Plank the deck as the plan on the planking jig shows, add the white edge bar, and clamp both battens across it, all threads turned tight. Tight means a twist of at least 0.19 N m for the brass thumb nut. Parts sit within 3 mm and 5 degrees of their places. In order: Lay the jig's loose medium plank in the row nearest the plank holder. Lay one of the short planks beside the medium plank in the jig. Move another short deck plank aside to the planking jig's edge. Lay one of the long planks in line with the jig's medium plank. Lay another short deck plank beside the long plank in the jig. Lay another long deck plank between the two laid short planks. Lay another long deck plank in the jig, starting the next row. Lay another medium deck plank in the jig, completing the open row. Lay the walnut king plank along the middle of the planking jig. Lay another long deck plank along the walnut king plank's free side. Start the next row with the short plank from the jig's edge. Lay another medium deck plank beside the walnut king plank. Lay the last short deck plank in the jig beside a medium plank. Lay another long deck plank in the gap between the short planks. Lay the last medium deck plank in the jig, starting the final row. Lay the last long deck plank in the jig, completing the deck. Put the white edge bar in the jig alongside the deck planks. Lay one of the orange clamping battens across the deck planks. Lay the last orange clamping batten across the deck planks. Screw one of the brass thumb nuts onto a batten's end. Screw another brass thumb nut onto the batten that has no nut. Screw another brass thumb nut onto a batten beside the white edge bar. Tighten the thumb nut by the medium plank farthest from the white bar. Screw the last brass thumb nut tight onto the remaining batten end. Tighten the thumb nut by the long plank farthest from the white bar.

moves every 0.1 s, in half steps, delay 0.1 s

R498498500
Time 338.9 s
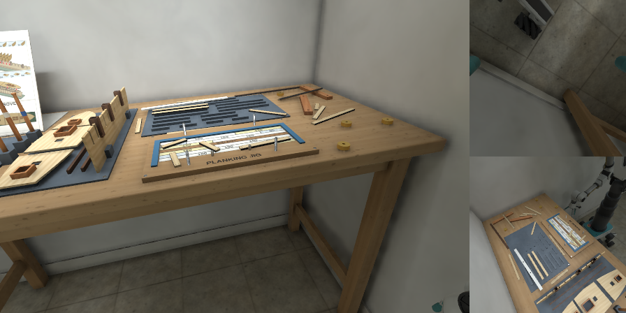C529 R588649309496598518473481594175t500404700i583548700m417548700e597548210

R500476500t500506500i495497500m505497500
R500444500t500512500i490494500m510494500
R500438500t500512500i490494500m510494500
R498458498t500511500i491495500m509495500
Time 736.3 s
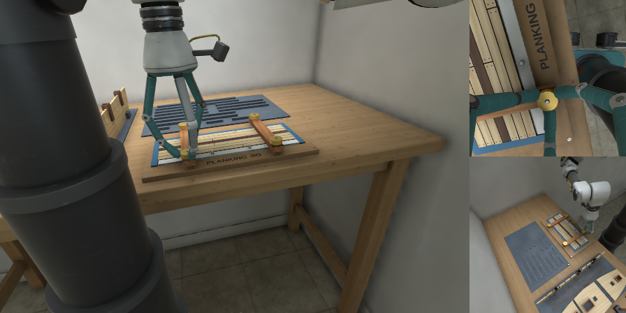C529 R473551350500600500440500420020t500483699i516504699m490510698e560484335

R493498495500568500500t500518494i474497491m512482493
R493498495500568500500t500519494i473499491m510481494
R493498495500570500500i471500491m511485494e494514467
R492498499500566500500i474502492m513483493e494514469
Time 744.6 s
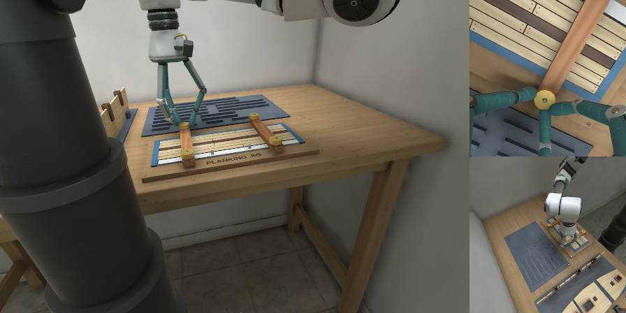C529 R464551387500600500402500482021t500479700i496513694m485505698e544487349

Rt500497500i503499500m499499499
R502500498500494500500t500495500i510500502m497501500
R500500498500458500500t500498500i521500504m496503500
R500500498500416500500t500501500i526501505m496505501
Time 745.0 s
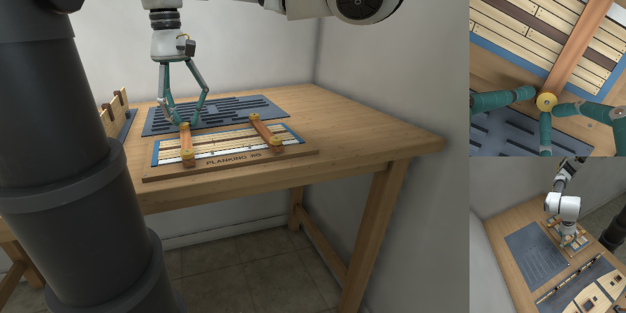C529 R464551387500600500402500479028t500474700i500515694m482507698e545486350

R502500498500388498500i525499505m498504501
R500498500500378500500i508498502
R498498500500376500500i498497500
R498498500500382500500
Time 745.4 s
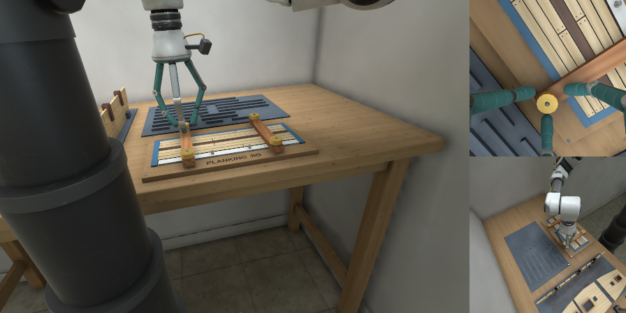C529 R465551387500600500435500424038t500476700i525513700m479511699e549480357

R498498498500416500500
Rm500501500
hold
hold
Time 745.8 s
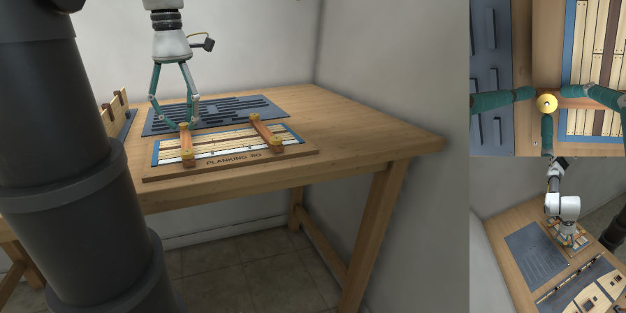C529 R465551387500600500476500403035t500476700i521512699m479512699e550476360

hold
Rt500503500i498499500m502499500
Rt500506500i496498500m504498500
Rt500506500i496498500
Rt500506500i496498500m504498500
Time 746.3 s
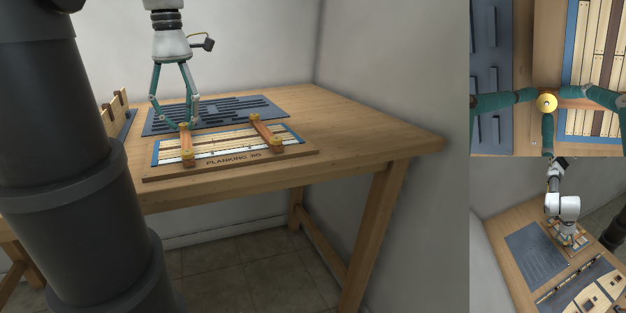C529 R465551387500600500476500403027t500481700i518510699m482510699e550476360

Rt500501499i496498500m504498500
Rt500500499i496498500
Ri496498500m499500500
Ri499500500m501500500
Rt500507498i493496497m509495497
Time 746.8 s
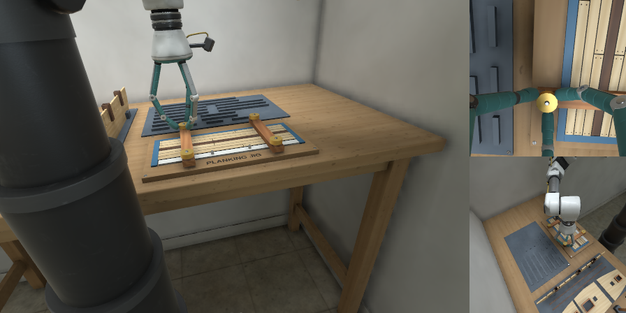C529 R465551387500600500476500403022t500482699i514508699m484509699e550476360

Rt500513496i486492494m516491494
R498498498500504500500i486492494
R496498497500526500500
R495496495500552500500
R491496493500570500500i486493495m514491495
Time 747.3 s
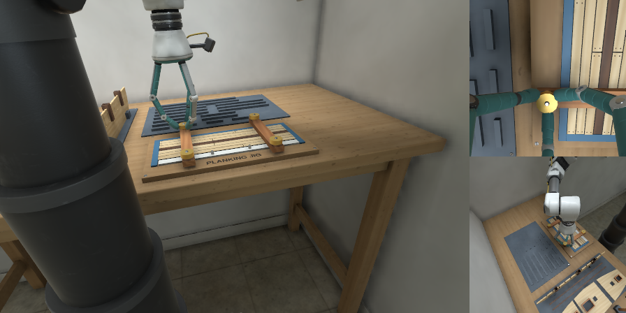C529 R465551387500600500463500407020t500483699i514506699m486509699e549478359

R489496492500578500500m513490495
R489498494500580500500t500513496i481496494m513488495
R488498496500580500500t500516495i477498493m512486494
R490496497500580500500t500518494i474500492m512483493
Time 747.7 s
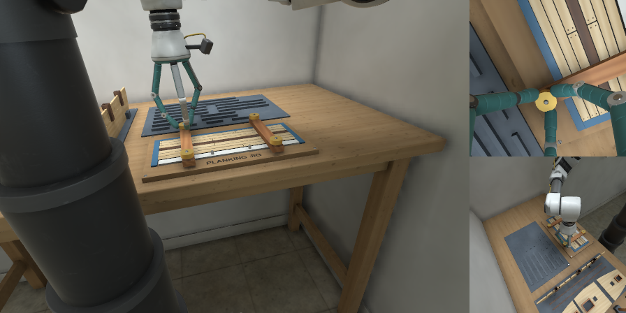C529 R464552387500600500425500434019t500482699i516500698m491511698e547482354

R490496499500580500500t500517494i473503492m510481493
R490496499500582500500i473506492m508478493
R488496502500578500500i474509493m507475493
R489496507500554500500i478505493m506474492
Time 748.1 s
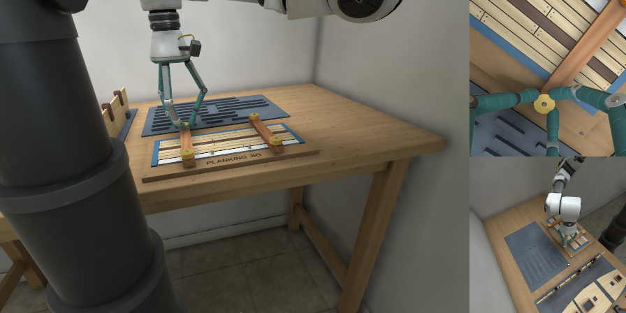C529 R464552386501600499403500477016t500482699i510503698m492512698e544488350

R491496509502528500500
R495496507t501519494i483498494m504476494
Rt501520494i489485494m502478495
hold
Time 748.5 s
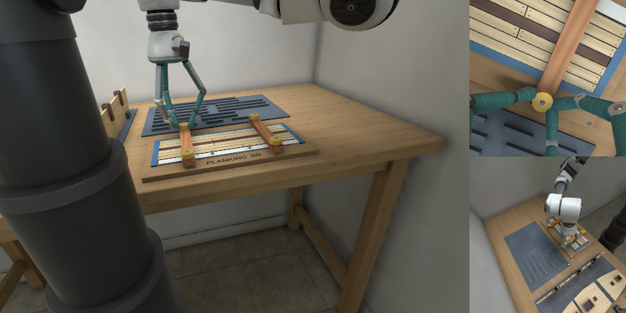C529 R463552386501600499401501488016t500479699i503510697m494509697e542489349

Rt501516496i492490496m506490497
R505496505t500506499i497497499m501495499
R510496503t500500499i500501500m499501500
R510498501t500499500i500501500m498500500
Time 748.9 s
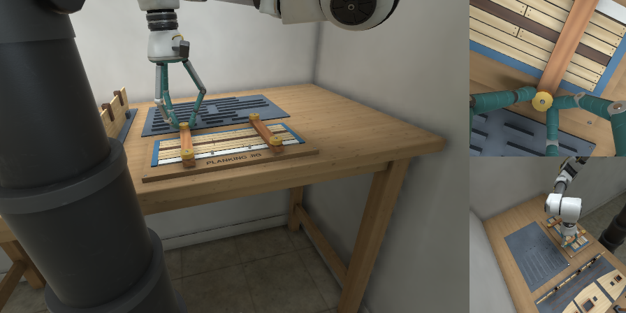C529 R463551387500600500401500489019t500478699i505512697m494511698e543489348

R508498501t500498500i501500499m497499500
R506498501500500500500t500497500i501499499m497499500
R504498501500492500500t500496500i503499499m496499500
R504498501500454500500t500499500m497498499
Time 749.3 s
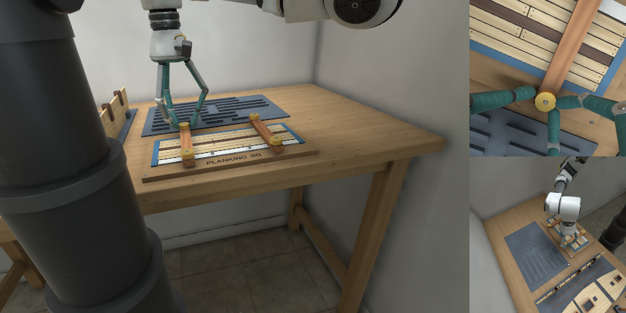C529 R464551387500600500401500488026t500475699i507515697m490514698e544488348

R502498498500412500500t500502500m498498499
R500498500500382500500
R500500498500372498500
R500498498500368500500i499498499m502499499
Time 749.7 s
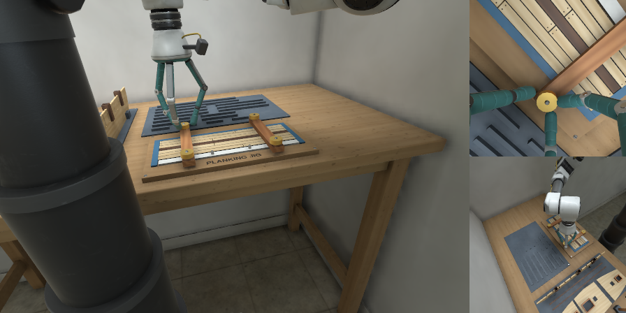C529 R465551387500600500426500433027t500477699i508515697m487512698e547482354

R500498498500374500500i499496499m502499499
R500498500500412500500
R498498500500456500500m503499499
Ri499497500m504499499
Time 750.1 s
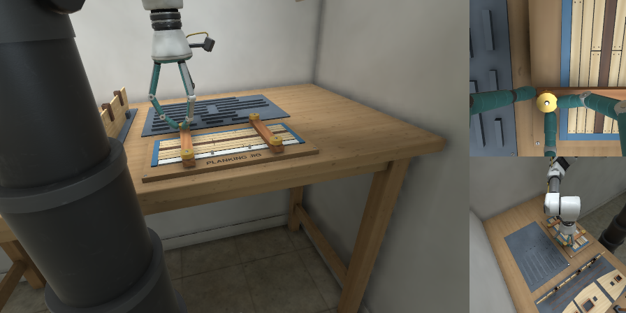C529 R465551387500600500475500403026t500477699i508514696m486512697e549477360

Rm505499499
Ri499496500
Rt500502500i509494503m494498502
Rt500504500i509495502m493498502
Rt500504500i507497502
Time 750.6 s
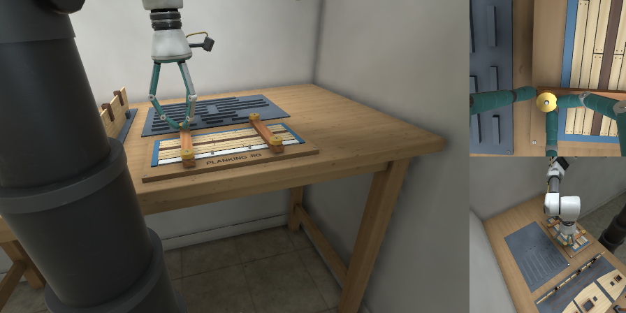C529 R465551387500600500476500403026t500478699i513511699m485512698e549476360

Rt500504501m497500501
Rt500504500
Rt500505500
Rt500503499i497498499m503498499
Rt500508497i490494497m510494497
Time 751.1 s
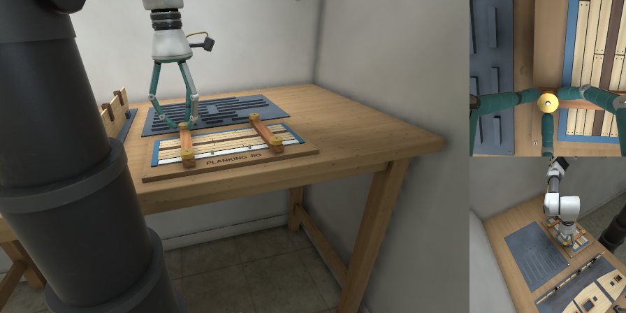C529 R465551387500600500476500403026t500483700i516510700m481511699e549476360

Rt500514495i483490494m517490494
Rt500518493i480488491m519489492
R497498495500504500500i481489492
R495498493500526500500t500517494
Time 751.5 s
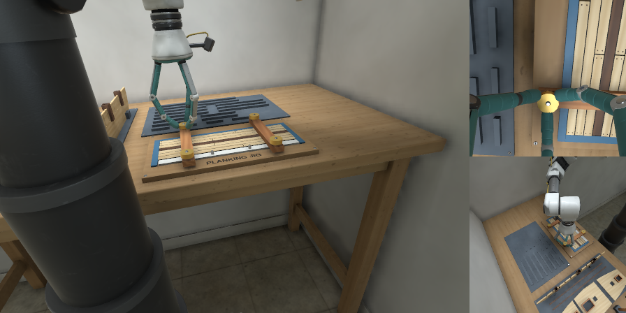C529 R465551387500600500475500403019t500485699i513508699m485508698e549477360

R493498493500552500500
R491498491500572500500m518490493
R489498490500578500500
R489498492500580500500t500516494i478495492m514487494
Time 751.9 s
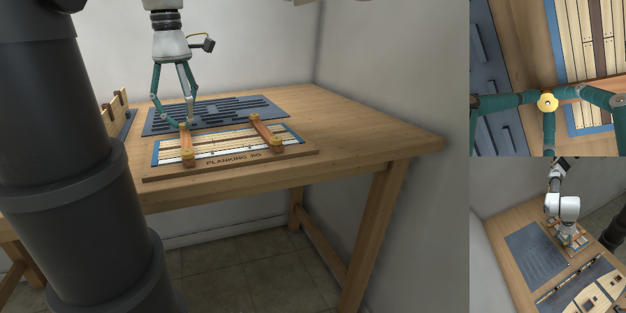C529 R465551387500600500442500418019t500484699i516502698m488510698e548480356

R489498492500580500500i477498492m512486494
R488496496500582500500i476502493m510484495e487524478
R488496496500582500500i475505493m508482494
R488496498500582500500i475508493m506480494
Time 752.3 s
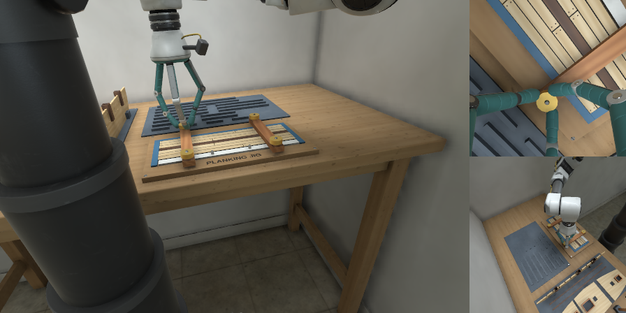C529 R464552387501600500411501455020t500483699i516497697m492513697e545485352

R488496498500578502500i475511494m504476494
R487496504502556502500t501519494i479514496m506474494
Rt501519494i482506495m505476494
Rt501520494i487497496m502477495
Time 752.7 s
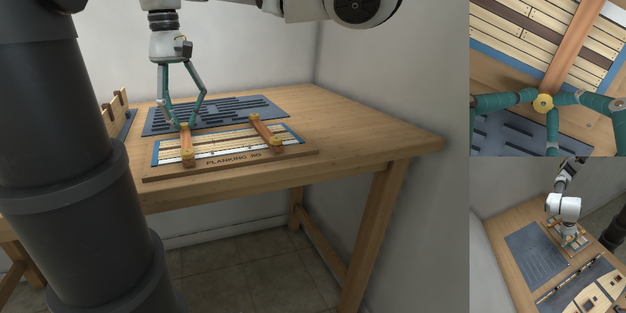C529 R463552386500600500401500488018t500480700i502512696m493511697e543488349

Rt501521493i493485495m500479495
hold
R497496504t501517495i495491497m504492497
R506496503t500507498i498498499m500496499
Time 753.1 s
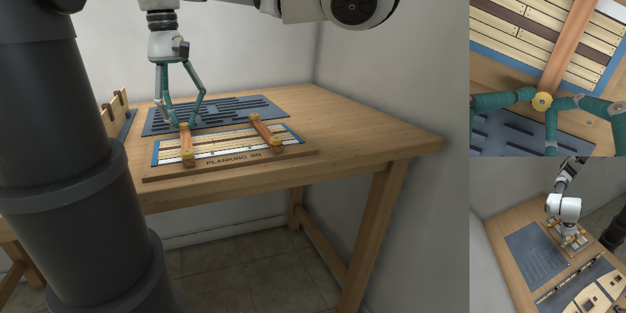C529 R463552386500600500401500489016t500478700i502510696m493509697e543489349

R510496501t500501500i500501500m499501500
R510498501t500499500i501501500m498500500
R508498501t500498500i502500500m498500500
Rt500497500i502499500
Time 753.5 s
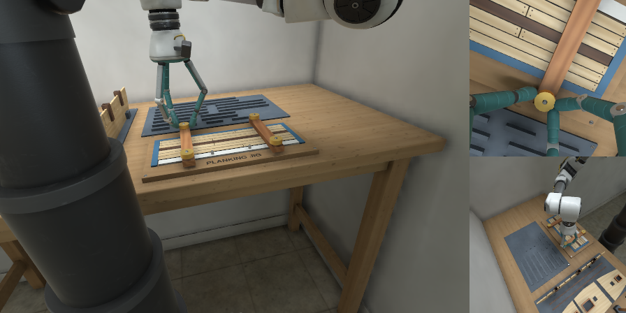C529 R464551387500600500401500489023t500478700i504515697m490513697e544488348

Rt500495500i508500500m494501500
Rt500497500i514501502m490500502
Rt500500499i516501502m490500502
Rt500501500i510498502
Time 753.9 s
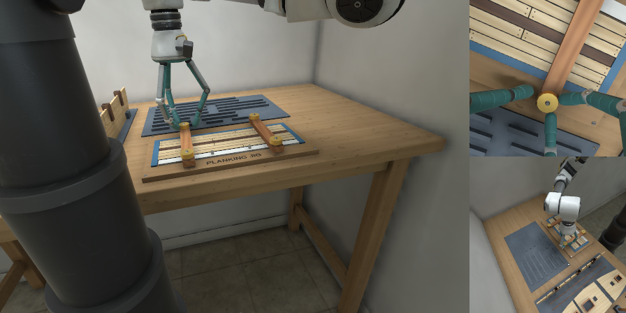C529 R465551387500600500401500489036t500474699i518516698m481513699e545488348

Rt500501500i504497501m498499500
hold
Rt500501500i499498500
Rt500504499i496497499m504498499
Rt500501500i499499500m501500500
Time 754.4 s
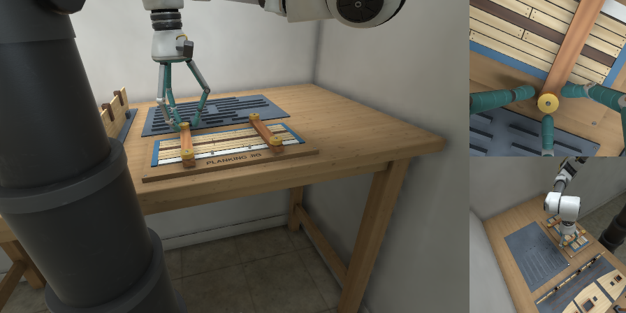C529 R465551387500600500401500489035t500476699i521512699m480512699e545488348

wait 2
Rm499500501
R498498498500494500500
R498498498500462500500
R498498498500424500500
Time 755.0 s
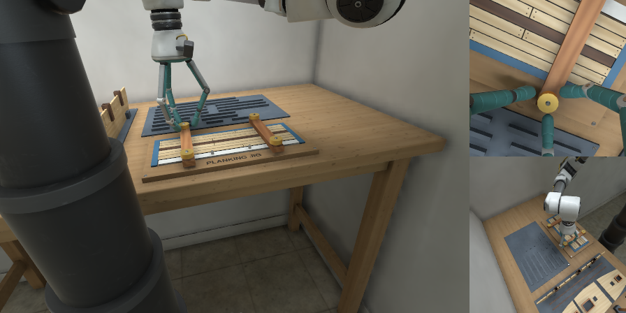C529 R465551387500600500401500483035t500476699i520511699m479512700e545487349

R498498500500398500500
R498498500500388498500
R498498498500388500500
R498498498500386500500
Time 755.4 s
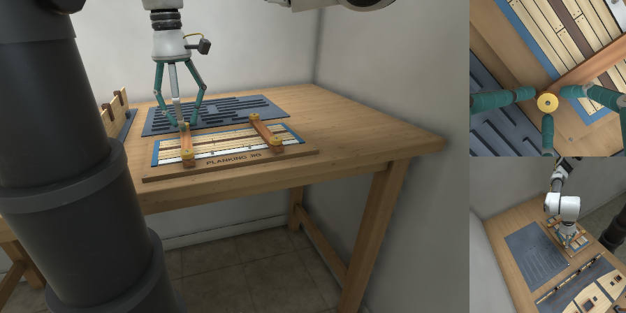C529 R465551387500600500432500427035t500476699i520511699m479512700e548481355

R500500498500386500500
R498500498500392500500
R498498498500426500500
R498498498500462500500
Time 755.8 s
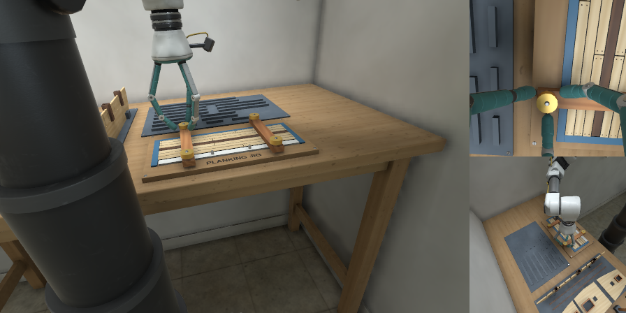C529 R465551387500600500488500401035t500476699i520511699m479512700e550475361

R498498498
hold
hold
Rt500503500i498499500m503498500
Rt500505500i496498500m505497500
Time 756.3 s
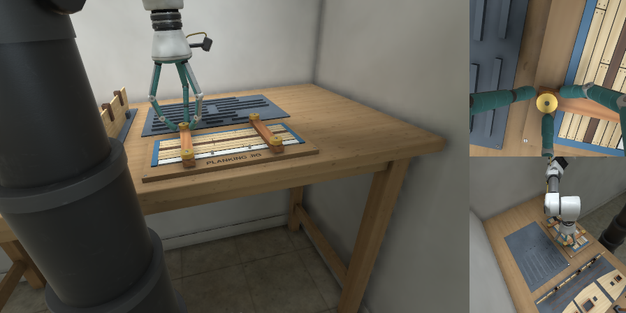C529 R465551387500600500493500400033t500477699i520511699m480511700e550475361

Rt500505500i496498500m505497500
Rt500505500i496498500m505497500
Rt500505500i496498500m501500500
Rt500500499i496498500
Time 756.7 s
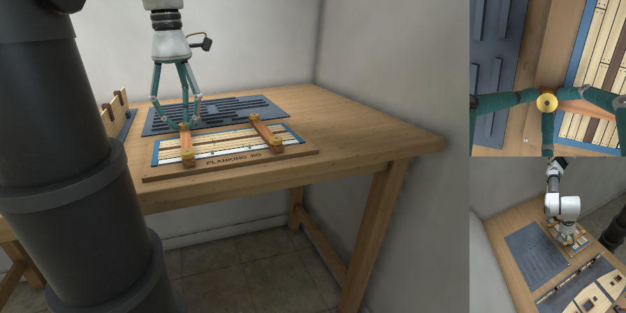C529 R465551387500600500493500400023t500483700i515509700m484510700e550475361

Rt500499499i500500501
Rt500507498i494496498m510494497
Rt500513497i487492495m516491494
Rt500511497i488493495m514492495
R498498498500504500500t500512496i486492494m515491494
R499498496500524500500m515490494
R497498495500546500500
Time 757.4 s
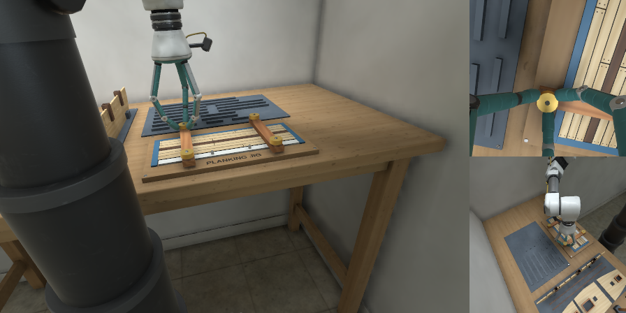C529 R465551387500600500491500400020t500484699i513508699m485509700e550475361

R497498495500562500500i487493495
R497498495500570498500t500514496i483493494m515490494
R495498493498572498500t500516495i480494492m515487493
R493496495500572500500t500517494i478495492m517484492
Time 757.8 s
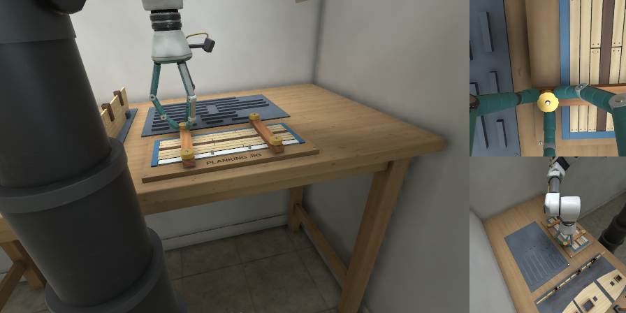C529 R465552387500600500456500410020t500483699i515504699m488511699e548479358

R492498497500572500500i478498492m516483492
R492496497500572500500i477500493m514481492
R492496497500572500500i476503494m512479493
R492496497500568500500i476505494m510477493
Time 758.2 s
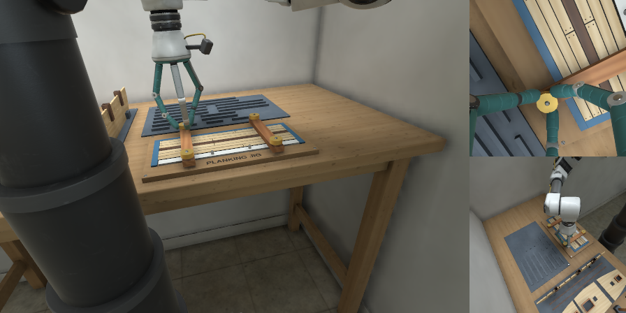C529 R465552387500600500422500437019t500484699i515500698m491513699e546483353

R492496497500548500500i476508494m508474493
R490496501i478510494m509472492
Rt501517495
hold
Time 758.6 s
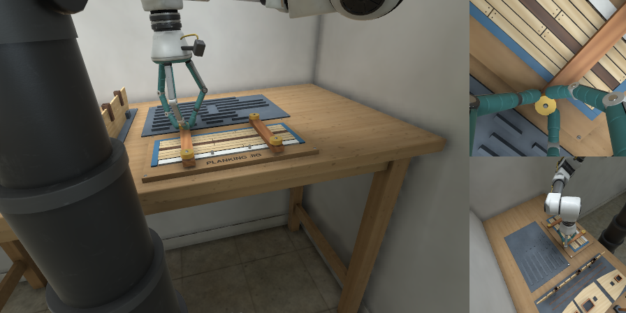C529 R465552386501600499409500459017t500484698i512497697m491514699e545486351

hold
R494496503t500508498i492502498m507490497
R497496504t500500499i500499500m500499500
Rt500499500i501501500m499500500
Rt500499500m497500500
